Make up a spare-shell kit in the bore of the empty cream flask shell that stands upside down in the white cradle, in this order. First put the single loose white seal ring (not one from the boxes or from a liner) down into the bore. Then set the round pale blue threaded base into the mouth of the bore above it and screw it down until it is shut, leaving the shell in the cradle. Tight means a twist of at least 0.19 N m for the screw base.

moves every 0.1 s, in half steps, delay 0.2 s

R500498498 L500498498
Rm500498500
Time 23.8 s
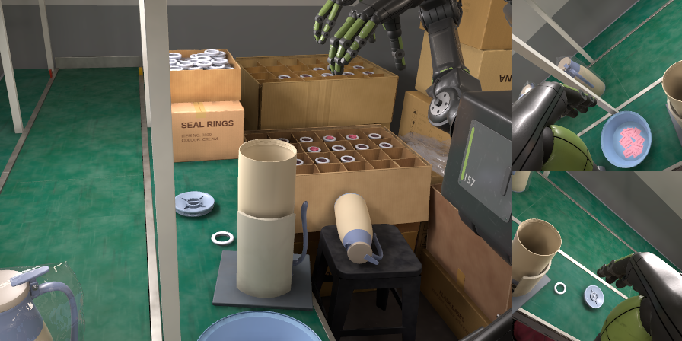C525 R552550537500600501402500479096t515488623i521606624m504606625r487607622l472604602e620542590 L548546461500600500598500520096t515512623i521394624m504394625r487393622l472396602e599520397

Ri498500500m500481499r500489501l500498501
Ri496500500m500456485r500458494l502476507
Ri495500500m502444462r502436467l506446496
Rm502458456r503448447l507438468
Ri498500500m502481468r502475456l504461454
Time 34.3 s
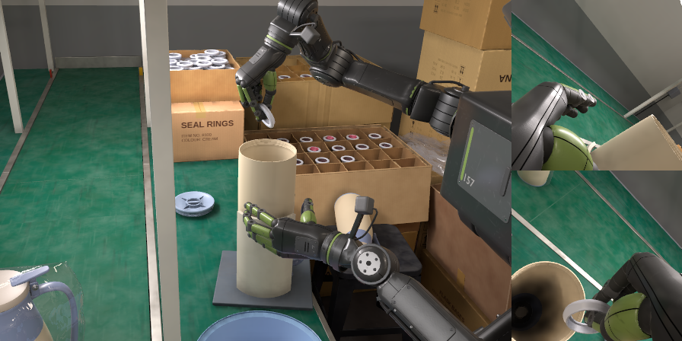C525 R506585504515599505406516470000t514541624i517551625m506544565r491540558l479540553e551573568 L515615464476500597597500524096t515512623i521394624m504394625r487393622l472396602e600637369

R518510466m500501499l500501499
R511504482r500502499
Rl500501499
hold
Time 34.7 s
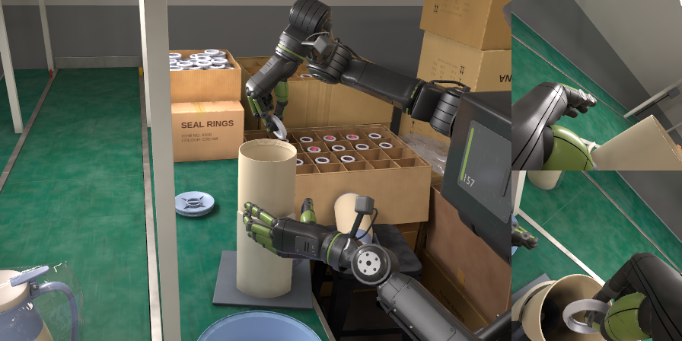C525 R511587494516599505406517471000t514541624i517551625m506545563r490541557l478541551e548570562 L515615464476500597597500524096t515512623i521394624m504394625r487393622l472396602e599637369

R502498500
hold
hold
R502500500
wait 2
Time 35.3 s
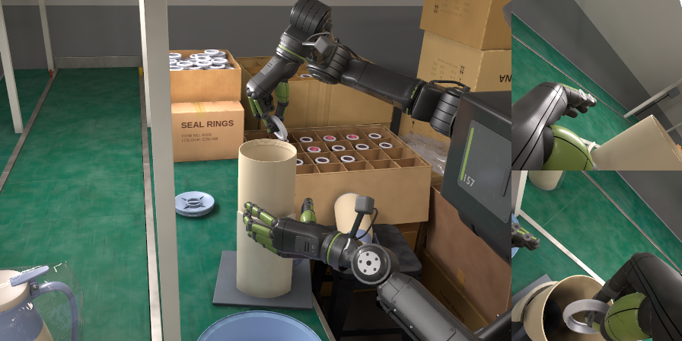C525 R511587494516599505406517471000t514541624i517551625m506545563r490543556l478542551e548570562 L515614464476500597597500524096t515512623i521394624m504394625r487393622l472396602e599637369

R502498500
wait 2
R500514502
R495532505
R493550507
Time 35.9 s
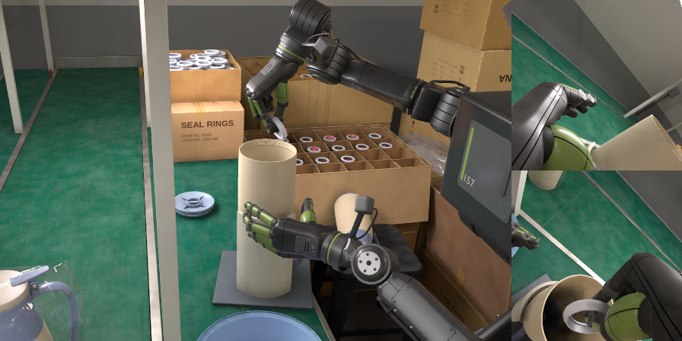C525 R511587494516599505406517471000t514541624i517551625m506545563r490543556l478542551e548570562 L516614464476500597597500524096t515512623i521394624m504394625r487393622l472396602e599637369

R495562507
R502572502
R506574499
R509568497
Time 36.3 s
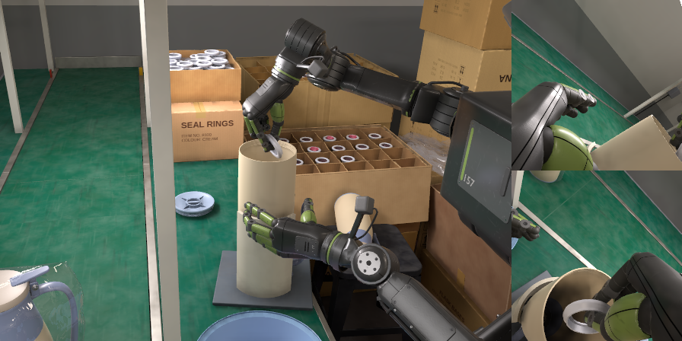C525 R510600496516599505406517472000t514541624i517551625m506545563r490543556l478542551e549576565 L515615464476500597597500524096t515512623i521394624m504394625r487393622l472396602e599637369

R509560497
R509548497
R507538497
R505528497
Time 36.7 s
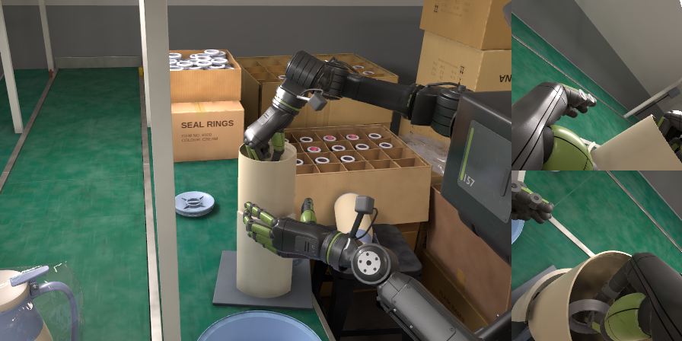C525 R511614495516599505406517472000t514541624i517551625m506545563r490543556l478542551e550583568 L516614464476500597597500524096t515512623i521394624m504394625r487393622l472396602e599637369

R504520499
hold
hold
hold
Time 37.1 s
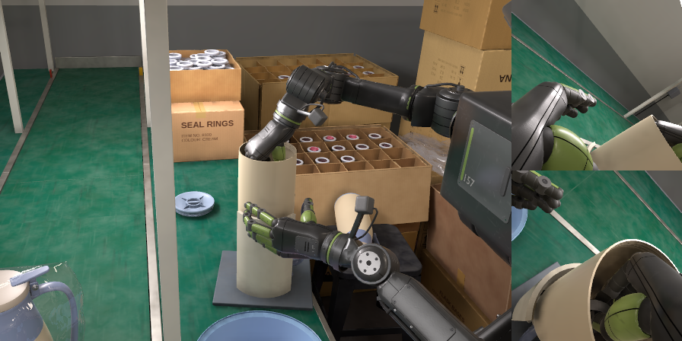C525 R512621495516599505406517472000t514541624i517551625m506545563r490543556l478542551e551586569 L515614464476500597597500524096t515512623i521394624m504394625r487393622l472396602e599637369

R502498498
hold
Rt501506498i501495498m500500502r500499502l500499501
Rt501494500i499507500m500499506r500499504l501498505
Rt501486500i499515500m500497509r500499506l500499506
Rt501486500i499515500m500499508r500499505l501498507
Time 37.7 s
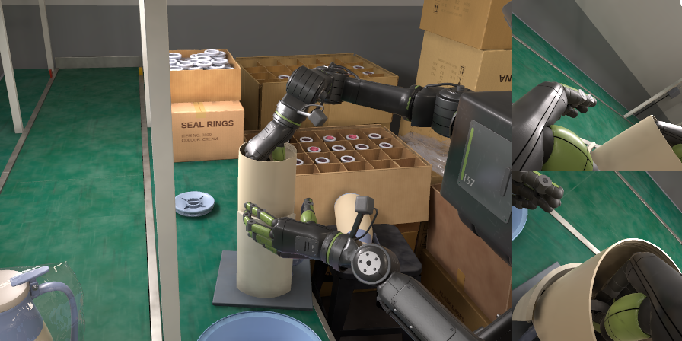C525 R512621495516599505406517472000t514541624i517551626m506545564r490542557l478541551e551586569 L515614464476500597597500524096t515512623i521394624m504394625r487393622l472396602e599637369

Rt500490500i499511500m500500505r500500502
Rm500500502r500500502
Rm500500502r500500502l500500501
hold
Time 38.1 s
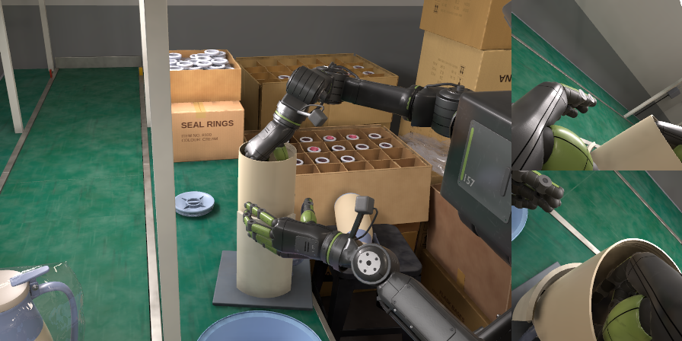C525 R512621495516599505406517472013t515527624i516566625m506543573r490541562l479539559e551586569 L516614464476500597597500524096t515512623i521394624m504394625r487393622l472396602e599637369

Rr500500502
hold
Rr500499501
Rr500499501
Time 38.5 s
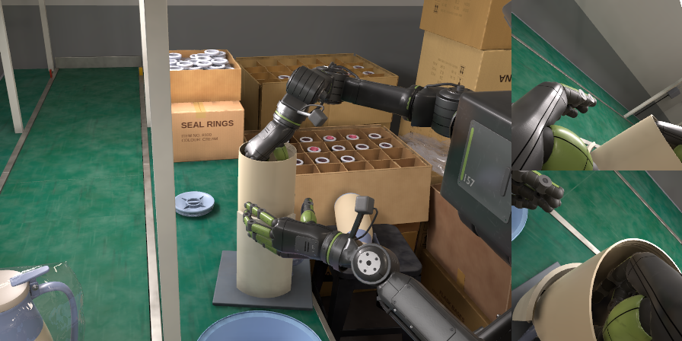C525 R512621495516599505406517472014t515526624i515567625m506543574r490541565l478539559e551586569 L515614464476500597597500524096t515512623i521394624m504394625r487393622l472396602e599637369

R502494498
R502476498
R502452500
R502430500
R504412501500500498500
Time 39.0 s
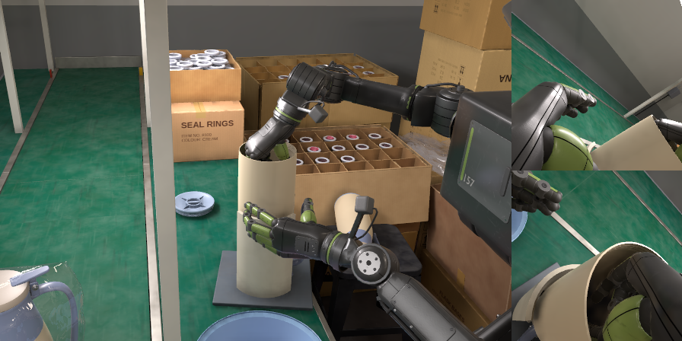C525 R512617495516599505406517472014t515526624i515567625m506543574r490540566l479539559e551585569 L515615464476500597597500524096t515512623i521394624m504394625r487393622l472396602e599637369

R504400499
R502392500500500500500
R494392511500502502500
R486402526500504502500e509442493
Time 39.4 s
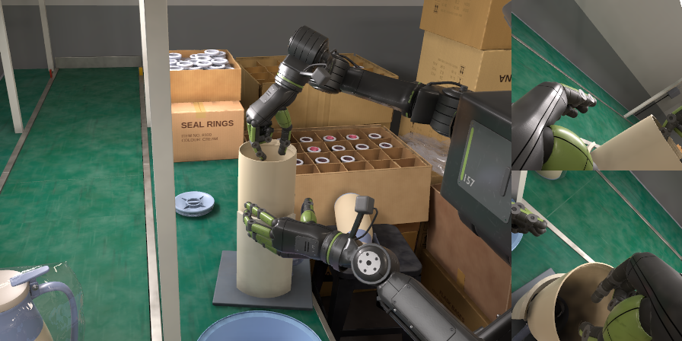C525 R512598495517598505406518472014t515526624i515567625m506543574r490540566l479539559e549578566 L515614464476500597597500524096t515512623i521394624m504394625r487393622l472396602e599637369

R469434554502508502500e522454516
R451468577501510504500e523484530
R443494590499512504500e523508536
R442508594499512504500
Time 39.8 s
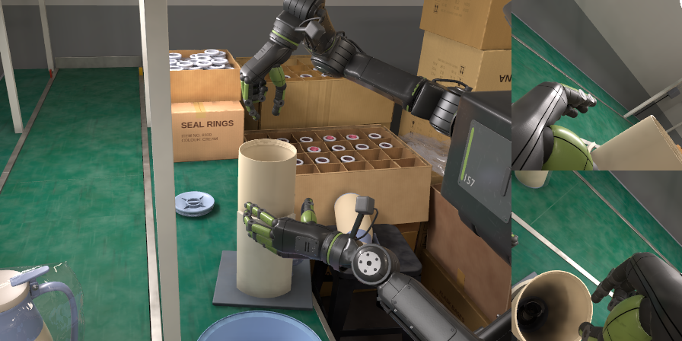C525 R506581503516599505404516476014t515526624i515567625m506543574r490540566l479539559e551566565 L516614464476500597597500524096t515512623i521394624m504394625r487393622l472396602e600637369

R443520590499512506500
R445528586501512506500
R448540581501514506500
R451550577501514506500
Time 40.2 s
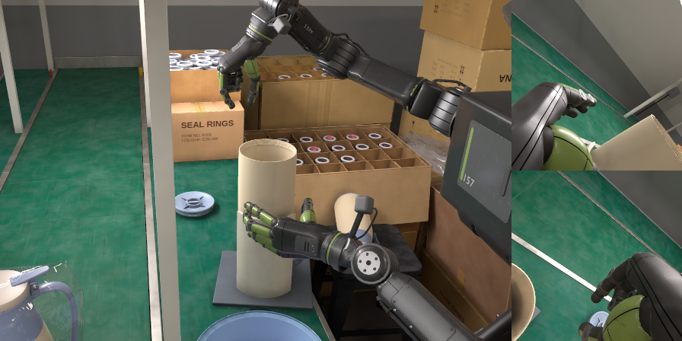C525 R493584524513599503402513484014t515526624i515567625m506543574r490540566l479539559e556569573 L515615464476500597597500524096t515512623i521394624m504394625r487393622l472396602e599637369

R456564572499514506500
R459572566499514506500
R462580559501514506500
R467584553501512506500
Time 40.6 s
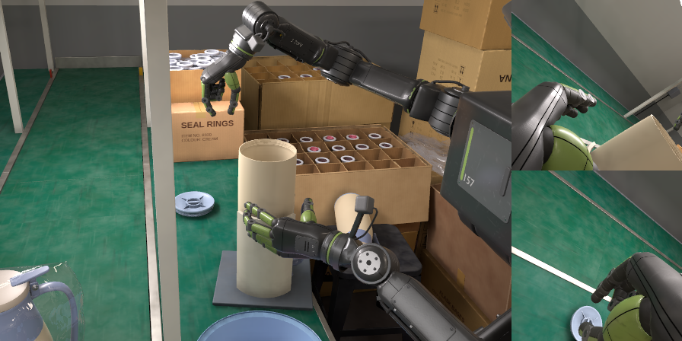C525 R483597541509600501401509495014t515526624i515567625m506543574r490540566l479539559e559576579 L515614464476500597597500524096t515512623i521394624m504394625r487393622l472396602e599637369

R470588550499512506500
R470588548499512506500
R470590546499512504500
R470590546499512504500
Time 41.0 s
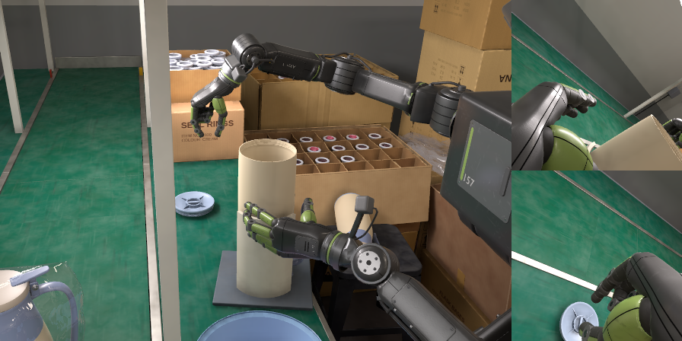C525 R475616553506600501400506504014t515526624i515567625m506543574r490540566l479539559e562583583 L515614464476500597597500524096t515512623i521394624m504394625r487393622l472396602e600637369

R470590546501512506500
R470590546501512506500
R470588546501512506500
R473584544499512506500
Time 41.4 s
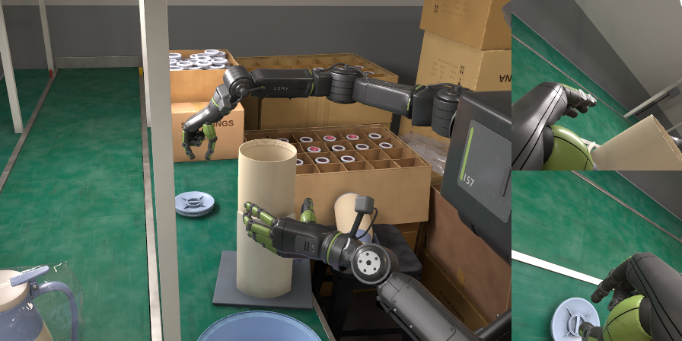C525 R468636564503600501401503513014t515526624i515567625m506543574r490540566l479539559e563590583 L515615464476500597597500524096t515512623i521394624m504394625r487393622l472396602e600637369

R476572539499512506500
R481560531501510504500
R486544522502506502500
R490530515500504502500
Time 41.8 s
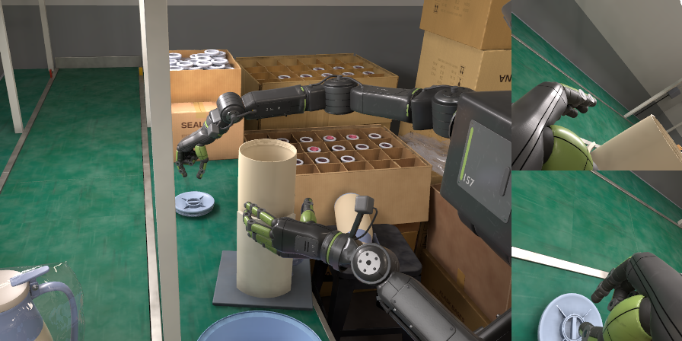C525 R462654573500600500402500522014t515526624i515567625m506543574r490540566l479539559e561596580 L515615464476500597597500524096t515512623i521394624m504394625r487393622l472396602e600637369

R495512507
hold
R502496498
hold
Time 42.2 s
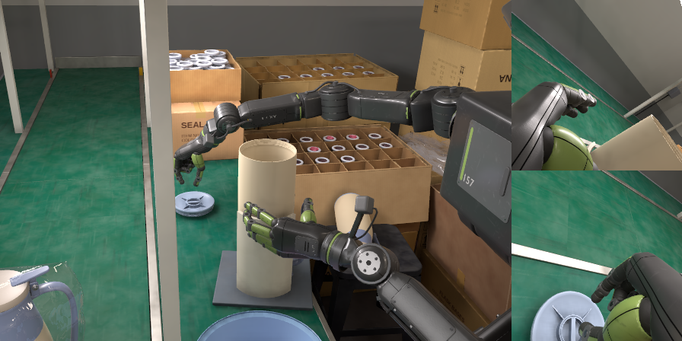C525 R460660576499600500403499524014t515526624i515567625m506543574r490540566l479539559e559600577 L515614464476500597597500524096t515512623i521394624m504394625r487393622l472396602e600637369

Ri500501500
Rt500493501i499510500m500501504r500500501
Rt500472501i500532497m499510521r499502514l500499505
Rt499453493i501545491m497544539r496524541l499507530
Rt498449484i502550482m498578530r494564545l495540545
Rt498463482i504532485m501576512r495587522l489578525
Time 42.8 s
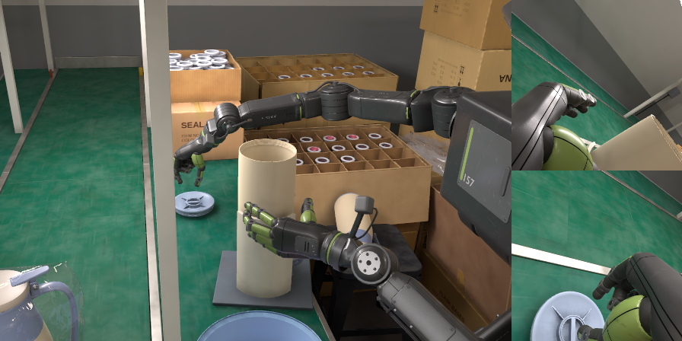C525 R460660576499600500403499524029t515518626i515579625m505544581r490540569l479539560e559600578 L515615464476500597597500524096t515512623i521394624m504394625r487393622l472396602e600637369

Rt500480486i504517489m499548494r499568499l490578495
Rt502493493m500518493r503533489
Rr503510494l500517485
Rl501505494
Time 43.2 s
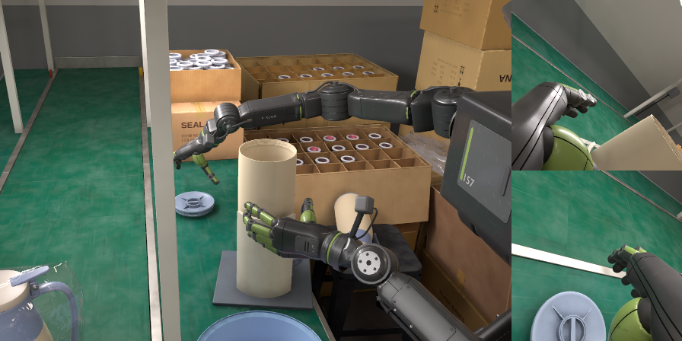C525 R460660576499600500403499524096t513466609i520628609m505625611r485621610l469608599e559600578 L515614464476500597597500524096t515512623i521394624m504394625r487393622l472396602e600637369

Lt500503499i500496498m500498499
Lt500511495i500486493m500491496r500495498l500498499
Lt500518489i500481488m500485491r500489494l499493495
Lt504521485i500480486m500484489r500480487l498485488
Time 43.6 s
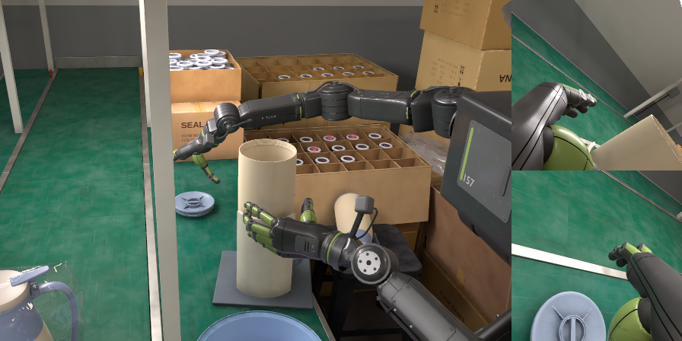C525 R460660576499600500403499524096t515464606i521630607m504630608r487631604l469625584e559600578 L515614464476500597597500524096t515512623i521394624m504393625r487393622l472396602e600637369

Lt500514488i500486488m500485488r500485488l498483485
Lt500508493i500492492m500489491r500491492l499488488
Lt497502497r500494494
Lt499501499r500495496l499496495
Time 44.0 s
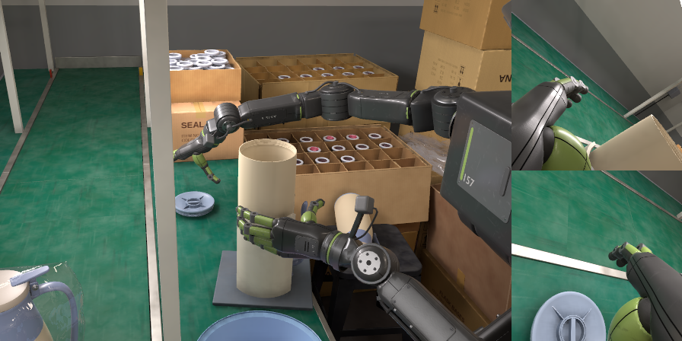C525 R460660576499600500403499524096t515464606i521630607m504630608r487631604l469625583e559600578 L515614464476500597597500524096t517534609i521374611m504376614r487376611l470383592e600637369

R502498498t500504504i500495505m500495505r500495505l502496505 L502498502l499497496
R504512501t500504505 L497498518e492516525
R506530503t500504504 L494498538l499497496e484528548
R507544505t500502501i500499500m500499500 L489496557l499497496e479538569
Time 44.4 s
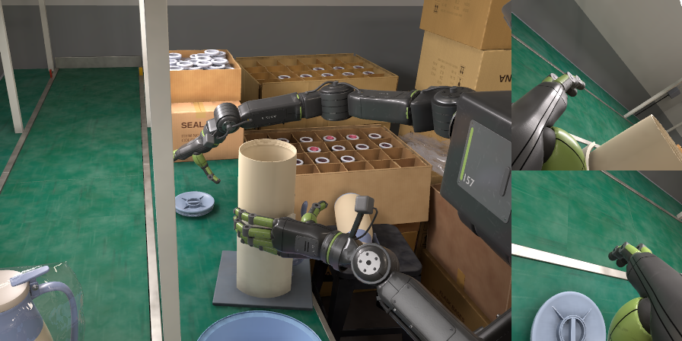C525 R460660576499600500403499524096t515464607i521629607m504629609r487630605l469624584e559600578 L515614464476500597597500524096t515536607i521370607m504369608r487370605l470378587e599637369

R507548507t500505502i500498501m500498500 L485498568e478542588
R507544505t500499499i500499500m500499500 L487498571e483540594
R504538501t500501501i500498502m500499501 L487498565e487534591
R504532499t500503502i500497502m500498501 L489496555e488520575
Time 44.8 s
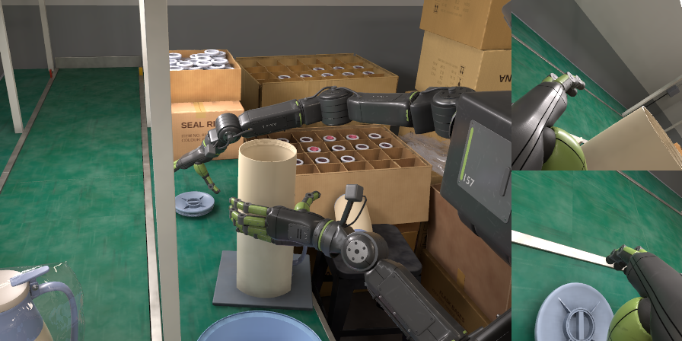C525 R461669578499600500403499524096t515469611i521625611m504625612r488626609l471621588e559603576 L513614476477500597597500523096t515536607i521370607m504369608r487369605l470377586e596645383

R502524498t500506503i500496502m500498501 L493498545e489510557
R502516498t500498500i500502499m500501500 L495496532e491506541
R503510496 L496498522e497506532
R502504498 L498498510e499504520
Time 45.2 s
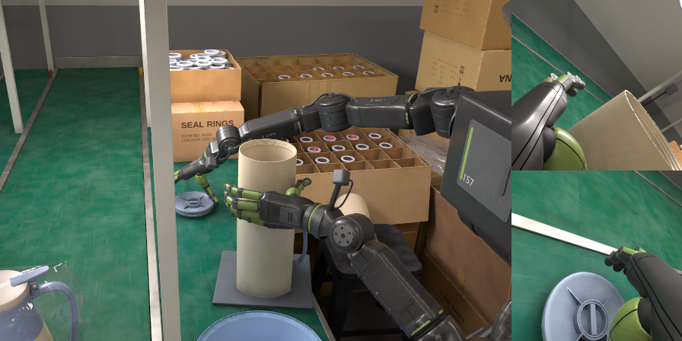C525 R461677578499600500403499524096t515472613i521621613m504623613r488626609l471621588e558606574 L510614489476500597597500524096t515536607i521370607m504369608r487369605l470377586e593649399

L502498502
hold
hold
hold
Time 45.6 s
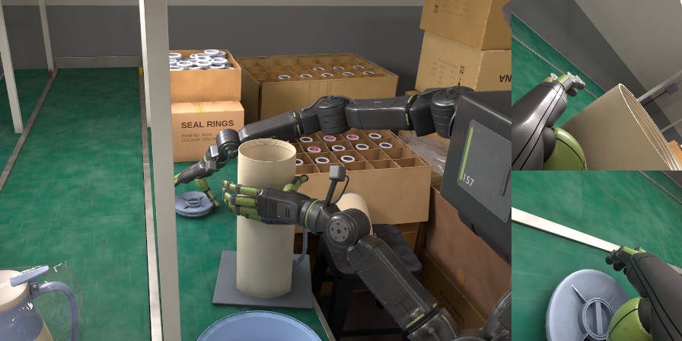C525 R461679578499600500403499524096t515468612i521624612m504625613r488626609l471621588e557608574 L509614492476500597597500524096t515537606i521370607m504369608r487369605l470377586e593650403

hold
R502494498
hold
Lt499499499
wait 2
Rt500507505i500488509m500488509r500488509l501492508
Rt500513508
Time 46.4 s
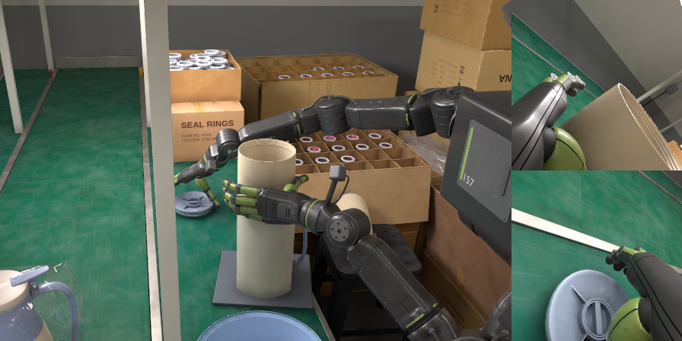C525 R461679578499600500403499524096t515468612i521624612m504625613r488626609l471621588e557607574 L509614492476500597597500524096t514536606i521370607m504369608r487369605l470377586e593650403

Ri500487509m500487509r500487509l501491508 Lt501500500
Rt500507503i500487506m500487505r500487506l501489508
Rt500497498i500498500m500500499r500495503l500493505
Rt500499498i500499499m500501498
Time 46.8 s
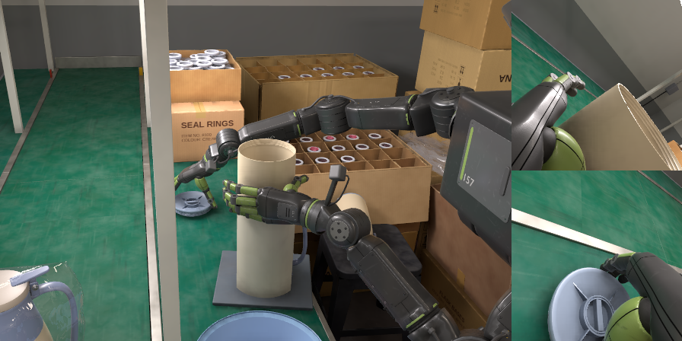C525 R461679578499600500403499525096t515478619i521612621m504613623r488613619l472612597e557607574 L509614492476500597597500524096t514536606i521370607m504369608r487369605l470377586e593650403

Rt499503500 Lt501501500
Rt500508503i500494503m500495502r500496501l500497502
Rt500508503i500493503
Rt500507503i500493503 Lt500500501
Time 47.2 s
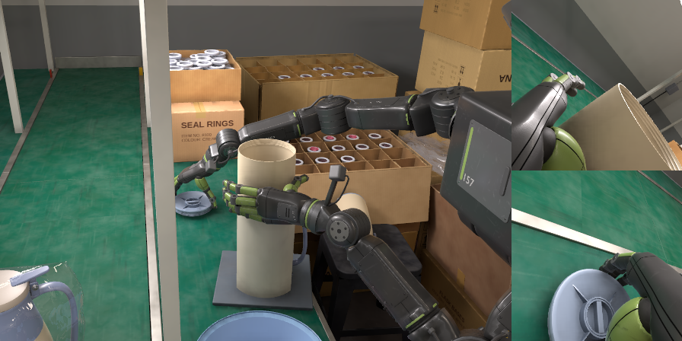C525 R461679578499600500403499524096t515478617i521610621m504613621r488609621l472606601e557607574 L509614492476500597597500524096t515536606i521370607m504369608r487369605l470377586e593650403

Rt499507502i500493503m500495502l500498501
Rt498506502
hold
R504500499 Lt499499500
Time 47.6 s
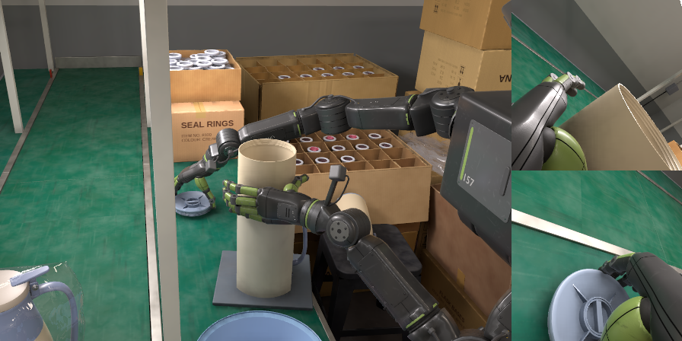C525 R461679578499600500403499524096t516481619i521609623m504611623r487607621l472602603e557607574 L509614492476500597597500524096t515537606i521370607m504369608r487369605l470377586e593650403

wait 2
R504478499
R505452497
R506426489500496502500
R513412480500492500500t497506501r501497501 Lt501500500
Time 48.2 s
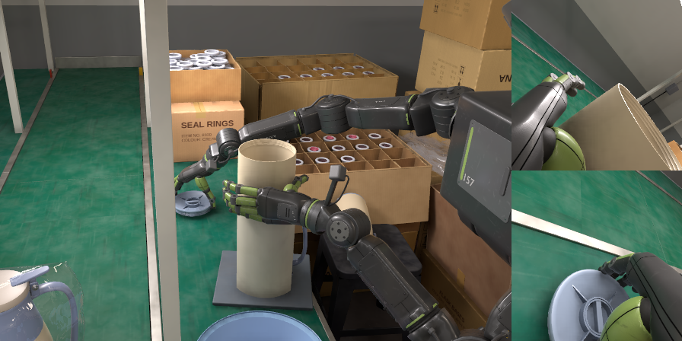C525 R461678578499600500403499524096t516481619i521609623m504611623r487607621l472602603e558607575 L509614492476500597597500524096t515536606i521370607m504369608r487369605l470377586e593650403

R521402469500484500500e525454534
R529400458498478500500
R532402451498476500500
R533402449498476500500
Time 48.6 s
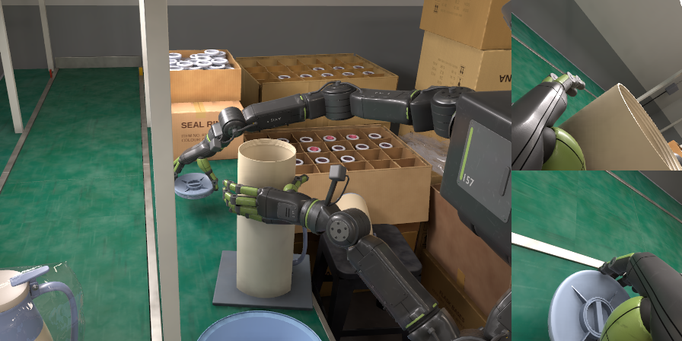C525 R463660574498600500402498518096t515481619i521608623m504611624r488607622l472602603e562598581 L509614492476500597597500524096t515536606i521370607m504369608r487369605l470377586e593651403

R533402449498474500500
R533402449498474500500
R533400447498474500500
R533402447498476500500
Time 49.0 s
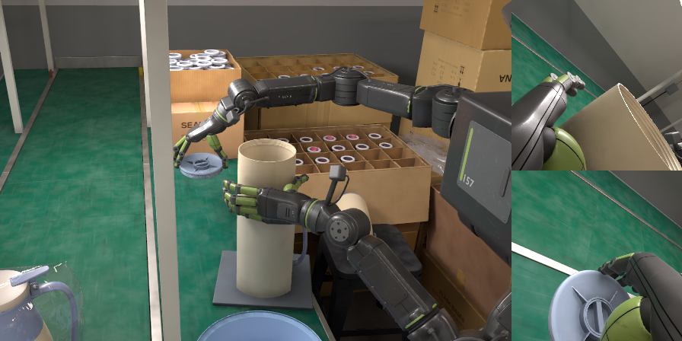C525 R470640563498600499400498500096t515481619i521608623m504611624r488607622l472602603e567592587 L509614492476500597597500524096t515536606i521370607m504369608r487369605l470377586e593651403

R533402447498476500500t499505502i499493502r501496501
R533402449498474500500
R533404447498474500500
R533406445498474500500 Lt499500500
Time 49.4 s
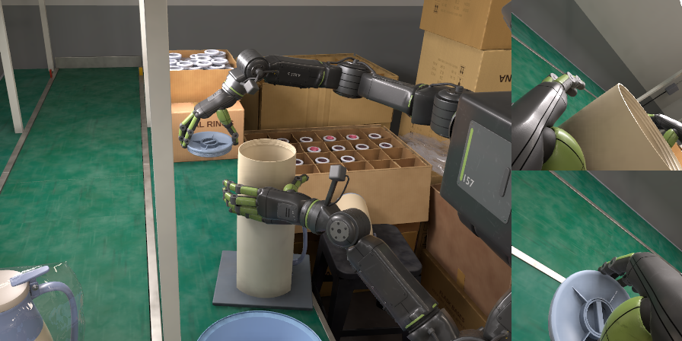C525 R476619552498600497402497481096t515481619i521608623m504611624r488607622l472602603e568587588 L509614492476500597597500524096t515536606i521370607m504369608r487369605l470377586e593651403

R539410437498474500500
R543420432498472500500
R547434423498472500500e482476483
R550446415498470500500e484476483
